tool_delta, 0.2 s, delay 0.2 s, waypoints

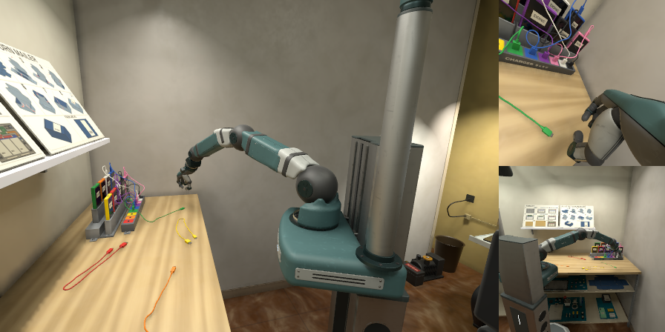R -330 395 1238, 7 99 8, -76 0 64, 12, tips 17 28 106, 17 66 107, 6 43 74. Base. Camera 501, 1 20 98, 100 -3 0

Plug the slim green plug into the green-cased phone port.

R500500501500500501499t500500500i500499501m500500500 B507500500
